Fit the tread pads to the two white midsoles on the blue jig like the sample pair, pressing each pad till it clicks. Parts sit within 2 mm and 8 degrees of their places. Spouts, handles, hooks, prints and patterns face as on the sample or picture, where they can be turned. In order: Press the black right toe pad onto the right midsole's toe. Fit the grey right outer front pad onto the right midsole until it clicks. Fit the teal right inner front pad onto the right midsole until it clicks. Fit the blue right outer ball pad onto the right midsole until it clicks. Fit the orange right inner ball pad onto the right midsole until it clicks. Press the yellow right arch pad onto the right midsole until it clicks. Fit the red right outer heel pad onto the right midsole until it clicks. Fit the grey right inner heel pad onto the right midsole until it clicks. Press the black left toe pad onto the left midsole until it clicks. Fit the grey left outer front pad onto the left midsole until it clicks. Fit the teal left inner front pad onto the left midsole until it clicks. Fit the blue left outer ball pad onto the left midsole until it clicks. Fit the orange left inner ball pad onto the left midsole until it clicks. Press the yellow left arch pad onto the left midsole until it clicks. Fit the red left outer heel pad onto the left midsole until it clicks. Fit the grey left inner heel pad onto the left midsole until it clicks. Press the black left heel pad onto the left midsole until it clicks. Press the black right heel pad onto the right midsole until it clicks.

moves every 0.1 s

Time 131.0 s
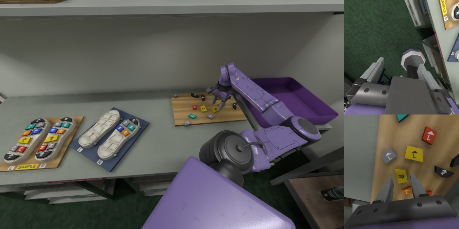C549 R562634387500600500446500584045e596588311 L360575230500600500558500581094e403536159 E446548

hold
R500503500
hold
hold
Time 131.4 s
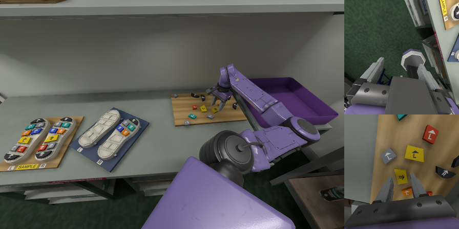C549 R562635387500600500447500585045e596589311 L360575230500600500558500581094e403536159 E446548

hold
R501503500
R501507500
R501512500
R501514500
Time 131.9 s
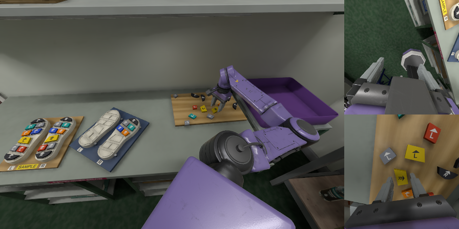C549 R562637387500600500447500584045e596590310 L360575230500600500558500581094e403536159 E446548

R500513499
R500509500500500500491
hold
hold
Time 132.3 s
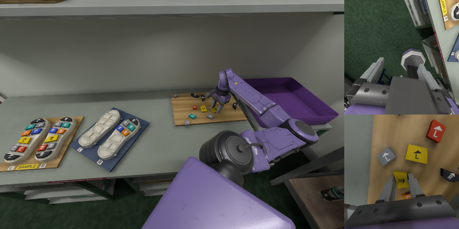C549 R563640387500600500447500585036e596591310 L360575230500600500558500581094e403536159 E446548

hold
R500500500500500500464
hold
hold
R500496500
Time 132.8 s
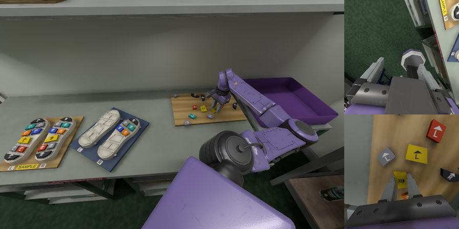C549 R563640387500600500447500585029e596591310 L360575230500600500558500581094e403536159 E446548

R500491499
R497480498
R492469496500501500500
R478463492500504500500
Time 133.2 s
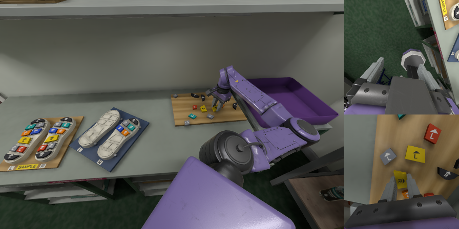C549 R562635386500600500447500585029e596589310 L360575230500600500558500581094e402535159 E446548

R462464485500507500500
R444473478500510500500e494500515
R431484473500512500500e490508520
R424493470499513501500
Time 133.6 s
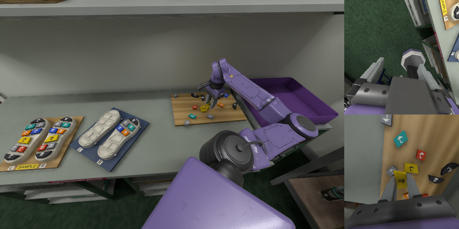C549 R547625381500600501455500589029e595588314 L360575230500600500558500581094e403535159 E446548

R421498469499514501500
R420500469499514501500
R419500468500515501500
R419500468500515501500
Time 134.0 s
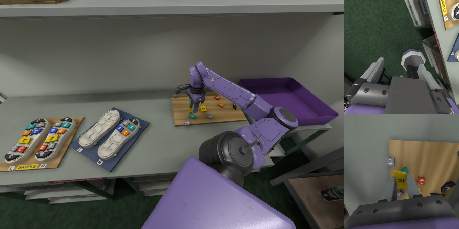C549 R521625371500600500470500595029e588590325 L360575230500600500558500581094e402536159 E446548

R419500468500515501500
R419500468500514501500
R420500468500514501500
R420499468500514501500
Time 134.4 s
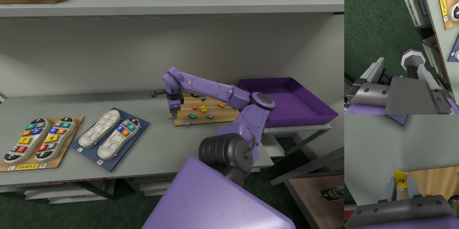C549 R495625360501600500485500599029e575585342 L360575230500600500558500581094e403536159 E446548

R420499468500515501500
R420499469500515501500e427438535
R419500469500515501500e420447527
R418501468499515502500e415459518
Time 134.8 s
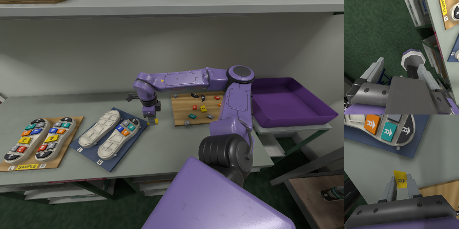C549 R470625351502600501501499600029e553565355 L360575230500600500558500581094e403536159 E446548

R418501467499515502500
R421501468499514502500
R426500470500513502500
R436501474500511502500
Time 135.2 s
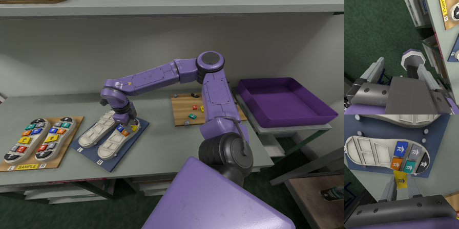C549 R445625341501600501517499598029e525556357 L360575230500600500558500581094e403536159 E446548

R447502478500509502500
R462505485499507501500
R475507491
R487509496500503501500
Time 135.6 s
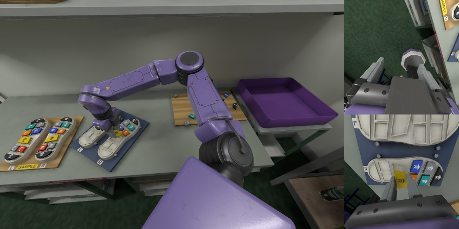C549 R431626335501600500526500597029e510556354 L360575230500600500558500581094e403536159 E446548

R494509499
R498508500
R499506500
R500504500
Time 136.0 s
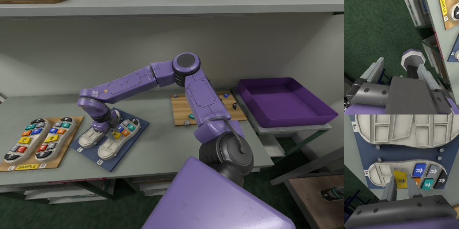C549 R429629334500600500527500596029e509557354 L360575230500600500558500581094e403536159 E446548

hold
hold
hold
R501503500
R501506501500499500500
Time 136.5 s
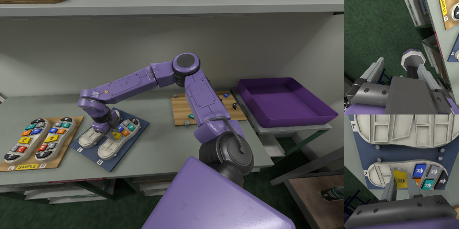C549 R429629334500600500527500596030e509557354 L360575230500600500558500581094e403536159 E446548

R501509501
R501511501
R500511500
R500511500
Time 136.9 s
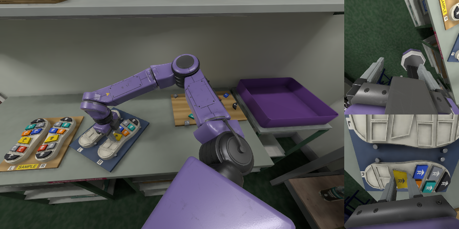C549 R429633335500600500526500596030e508558354 L360575230500600500558500581094e403536159 E446548

R499512500
R500513501
R500516502
R500519502
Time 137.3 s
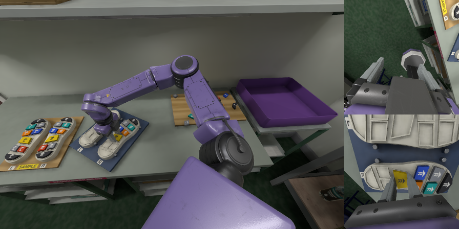C548 R428634335499600501526499596030e507559355 L360575230500600501558500581094e402536160 E446548

hold
hold
hold
hold
R500510502
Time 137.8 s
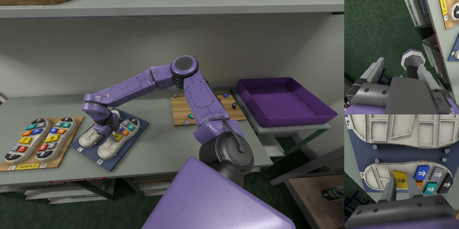C548 R428634335499600501526500596030e507559355 L360575231500600501558500581094e402536160 E446548

R501504501
R501501501
R501500501500500499510
R501500501500500499504
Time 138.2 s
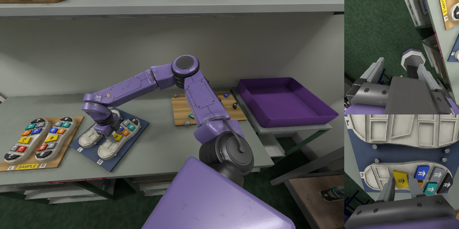C549 R429634334500600500526500596039e509559354 L360575230500600500558500581094e403535159 E446548

hold
R500499501
hold
R500495500
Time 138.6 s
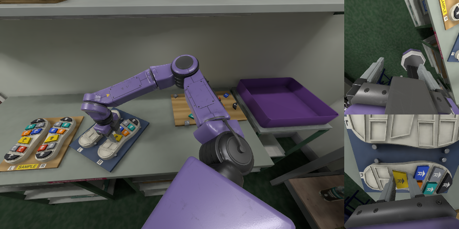C549 R429634335500600500526500596034e508559354 L360575230500600500558500581094e403535159 E446548

R501491500
R504482502500501500500
R510476505
R524477514500504500500
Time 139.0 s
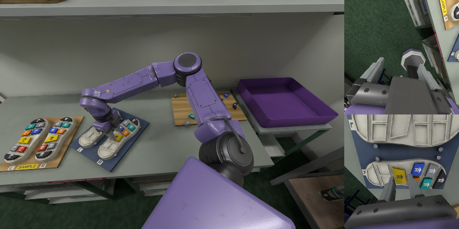C549 R431628335500600500527500596034e510557354 L360575230500600500558500581094e403536159 E446548

R540484522500506500506
R557492532500509500500
R568497538500510500500
R575499542499511500500
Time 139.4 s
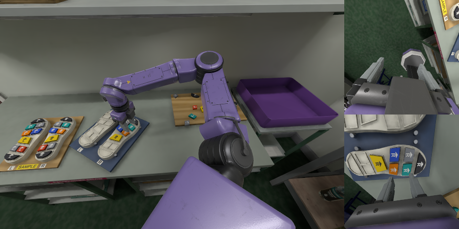C549 R448625346500600501536500593040e528557357 L360575230500600500558500581094e403536159 E446548

R577500542499511500500
R577500542500512499500
R577501542500512499500
R577501542500512499500
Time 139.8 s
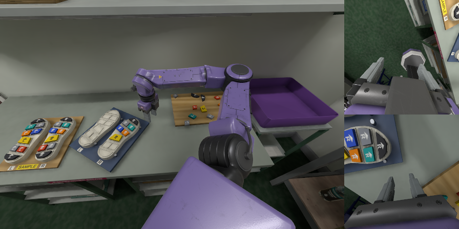C549 R473625360499600500548500588040e554566354 L360575230500600501558500581094e403536159 E446548

R577502542500511499500
R577502542500511499500e551552467
R578502542500511498500
R578501543500512498500
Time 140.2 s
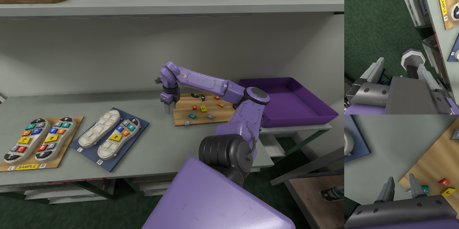C549 R497625373499600500558501581040e573584344 L360575230500600500558500581094e402536159 E446548

R579500544500512498500
R579500544500512498500
R579500544500512498500
R579500544501512499500
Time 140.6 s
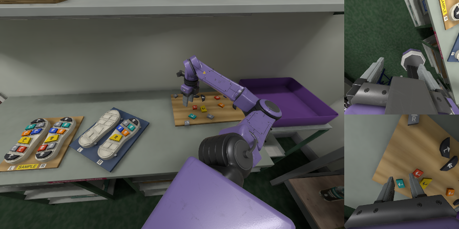C549 R522625387499600499569501573040e582590334 L360575230500600501558500581094e402536159 E446548

R579500544501512499500
R579500544501512499500
R578500543500512499500
R576501542500511499500
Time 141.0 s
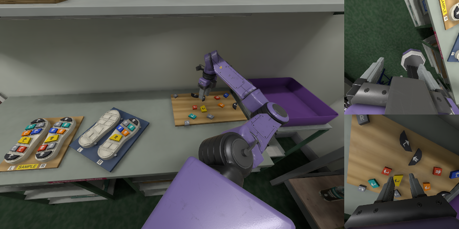C549 R547625401499600500578501563040e586590329 L360575230500600501558500581094e403536159 E446548

R573503540500511499500
R564509536501509498500
R554514530501508498500
R539519522501506499500
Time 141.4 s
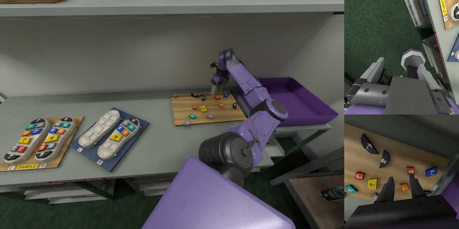C549 R567628412500600499584501555040e585588331 L360575230500600501558500581094e402536159 E446548

R526521515
R514519508
R507515504
R503509501
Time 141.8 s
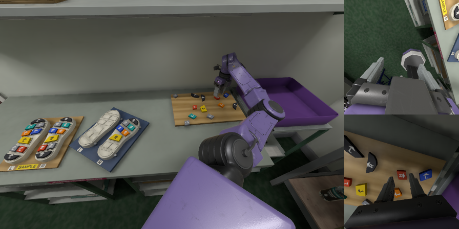C549 R572634415500600500585500553040e583589333 L360575230500600500558500581094e403536159 E446548

R501505501
R500502500
hold
hold
R500503500
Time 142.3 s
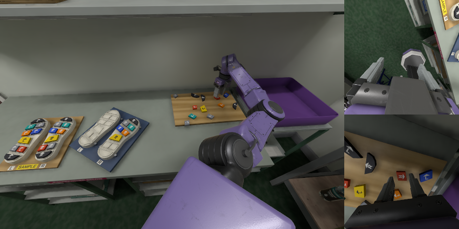C549 R572635415500600500585500553040e584590332 L360575230500600500558500581094e403536159 E446548

R500507500
R500512501
R500515501
R500513500
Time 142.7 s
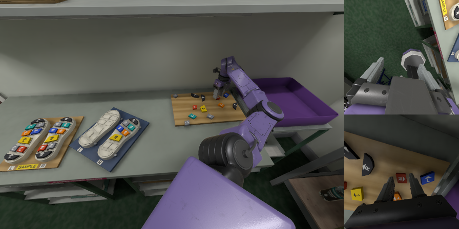C549 R572638415500600500585500553040e583590332 L360575230500600500558500581094e403536159 E446548

R500509500500500500491
hold
hold
hold
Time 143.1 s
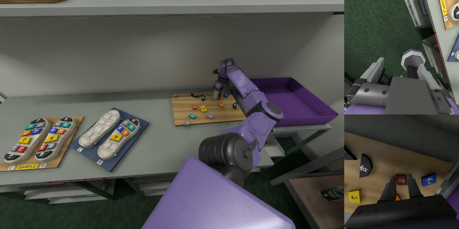C549 R572640415500600500585500553031e583591332 L360575230500600500558500581094e403536159 E446548

R500500500500500500469
hold
hold
R500497500
R499491499
